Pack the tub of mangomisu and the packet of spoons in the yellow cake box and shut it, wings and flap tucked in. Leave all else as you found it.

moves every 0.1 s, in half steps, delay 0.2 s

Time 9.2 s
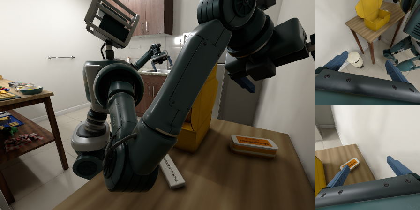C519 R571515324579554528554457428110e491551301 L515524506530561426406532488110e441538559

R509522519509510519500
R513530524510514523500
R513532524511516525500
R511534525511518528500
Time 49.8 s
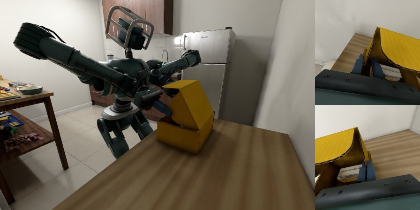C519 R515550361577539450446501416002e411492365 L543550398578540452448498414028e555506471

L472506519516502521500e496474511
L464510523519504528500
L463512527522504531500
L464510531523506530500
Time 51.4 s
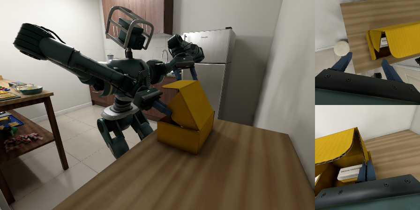C519 R515550361577539450445501416002e411493365 L540535416526588460413503451091e569502499

L507464486510534512500
L501470480510534512500
L498478473508534512500
L494488468505534512500
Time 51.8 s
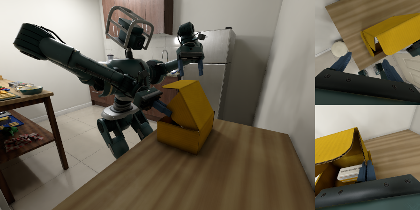C519 R515550361577539450445501416002e411493365 L543525414507593463403497474091e569502498

L488496462503534513500
L485504455502532514500
L482510452499532514500
L481514450499534514500
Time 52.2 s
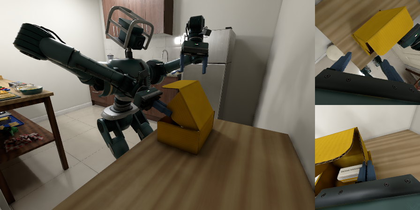C519 R515550361577539450445501416002e411493365 L542522408489594468401488499091e566504490

L478514450499534514500
L477516449499534514500
L478514450497534515500
L480514449497534515500
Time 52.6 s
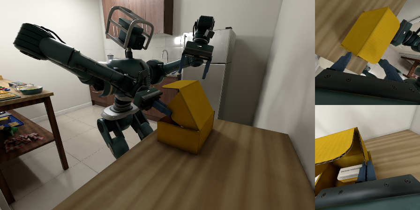C519 R515550361577539450445501416002e411493365 L538524398473592472404479520091e562508479

L483514456499530514500
L485512465499524511500
L492506478498516507500
hold
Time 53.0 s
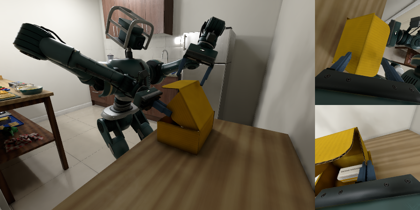C519 R515550361577539450446501416002e411493365 L533528387455587481417468546091e553510466

hold
L502500499
hold
L500502500
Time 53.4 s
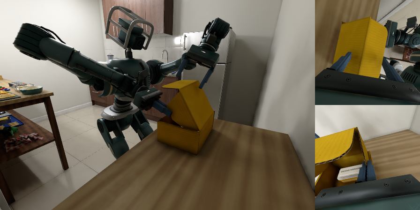C519 R515550361577539450446501416002e411493365 L532528384451586483422465552091e548510462

L502514506
R500502500502500499526 L504526510
L504528507
R499500498 L501522502
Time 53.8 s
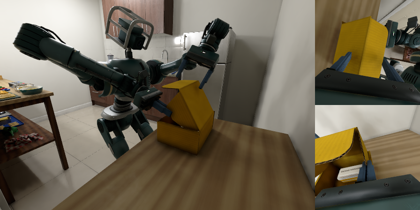C519 R515550361577539450446501416002e411493365 L532530384451586483421466551091e549511462

R499498496 L500518500499500496500
R497500497503500503500 L500514500495500491497
R488502505508500512500 L502512499492500488500
R478504514511500522500 L502510499492500488495
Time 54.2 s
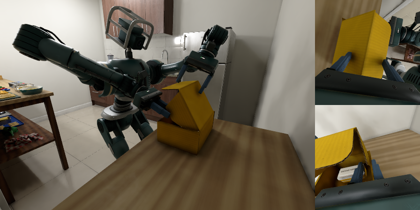C519 R515550361578539450446502416028e410493364 L532534385452586482421467552091e553514465

R472504519516500528500 L502510499491500487500
R467504520519498531500e488444547 L502510499491500487497
R463502516520498533500e479462540 L502510499491500487500
R456500504520496533500e468482530 L502510499491500487495
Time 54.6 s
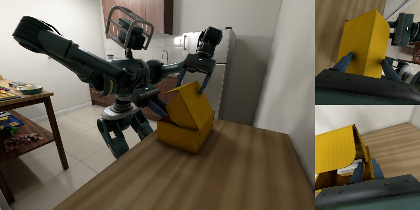C519 R511551363571553454445501416028e408486370 L533536385461589477418478553084e556515467

R448490476518492530500e449502523 L500514500490500482497
R444478453514488525500e437524513 L498518501486500478496
R452464441514484525500e449536496 L496524501483500475500
R464456441514480525500 L497526500482500473491
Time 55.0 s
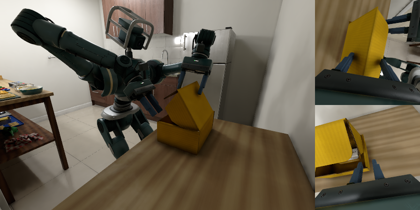C519 R501550362558574464448499415028e400481377 L533538385471591471417491554077e559515471

R479462455511482519500 L500528500481498472495
R487474469509488513500 L498530501481498472500
R493486485 L497530503482500470500
L495530504484500472500
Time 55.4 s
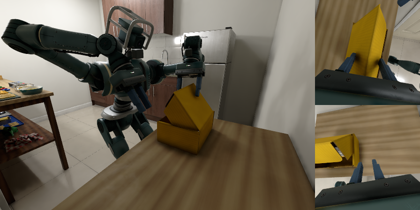C519 R494542351549584477458500409028e393488375 L532542385487591460417512554067e563515476

R500502500498500501500 L497520503490500482500
R502502499
R502500499 L502504499500500500500
hold
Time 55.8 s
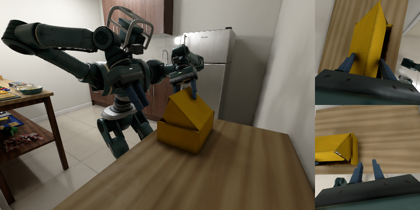C519 R493539349546587481461500408028e394489374 L531548386506585448422536551068e565515479

hold
hold
R502502499
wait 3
L498508501497500497500e500494503
L497514503496498493500
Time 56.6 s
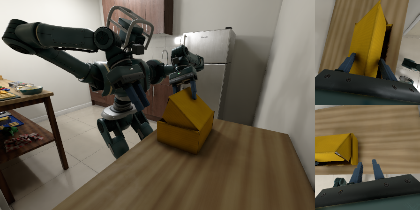C519 R493539348546587481461500408028e394488374 L531548386506585448422537551068e565515479

L495516504496498493500
L495514504498498494497
L497516503497500497508
L497518503499500498510
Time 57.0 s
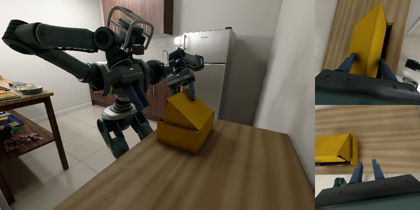C519 R493540348546587481461500408028e394488374 L530550387510583445423541549069e565514480

L497518503504500505500
L497516503510498512506
L490514506516498521500
L482512510517500525508
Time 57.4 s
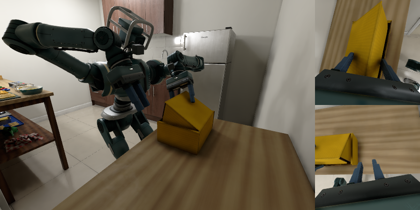C519 R493539348546587481461500408028e394488374 L529553388509583445423541549082e565516480

L478514514515500524500
L481514514514500519500
L485518510510500515500
L490522506508500509500
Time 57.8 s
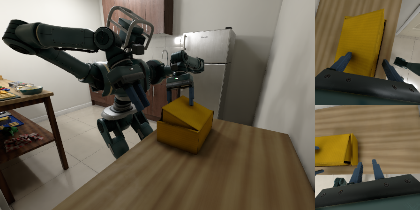C519 R493540348546587481461500408028e394488374 L525555390497589454418524552091e565518479

L491526505504500505500
L493524504
L494522502
L496518501
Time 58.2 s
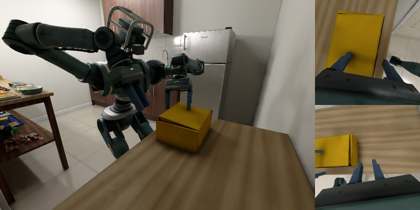C519 R493540348546587481461500408028e394488374 L523559391492590457417518553091e566521479

L498512501
hold
hold
R502500499500500500540 L498488501
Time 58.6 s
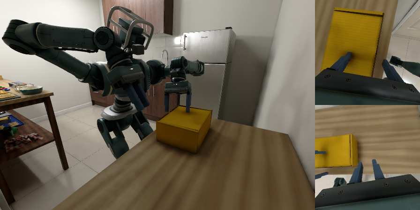C519 R493539348546587481461500408028e394488374 L523562391492590456417518553091e566523479

R502500499500500500540 L500468503
R500500500500500500540 L499444511500494506500
R498500501500500500540 L497434524498488507500
R498500501500500500540 L497442539496480511500
R500500500500500500534 L496454551495474515500
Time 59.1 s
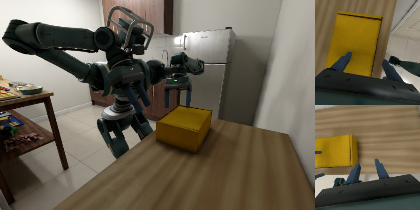C519 R493540348546587481461500408042e394488374 L523558392492590457417517552090e566520480

L497460558495472515500
L496462559495472515500
L496466556495472515500
L498468552493472514500
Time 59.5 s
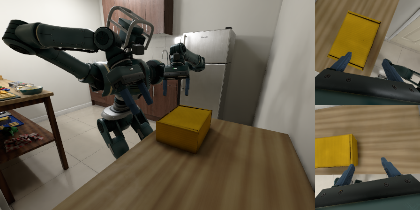C519 R493540348546587481461500408083e394489374 L522545403491587452407510535090e569515488

L497474542496478511500
L498482528498486507500
L499490514498494504500
hold
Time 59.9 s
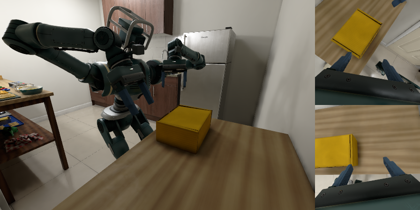C519 R493539348546587481461500408090e394488374 L521538414493584447401502516090e572513497

hold
hold
hold
hold
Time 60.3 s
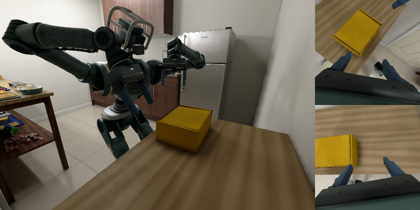C519 R493540348546587481461500408090e394488374 L521537415493584446401500513090e573513499

hold
hold
hold
hold
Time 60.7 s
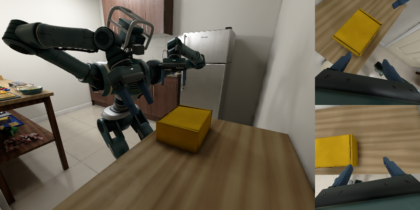C519 R493540348546587481461500408090e394488374 L521537415493584446401500513090e573513499

hold
hold
hold
hold
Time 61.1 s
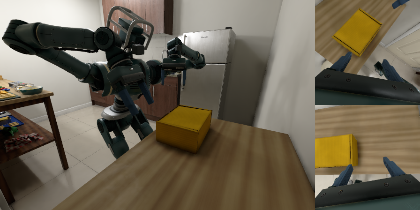C519 R493540348546587481461500408090e394488374 L521537415493584446401500513090e572513499

done
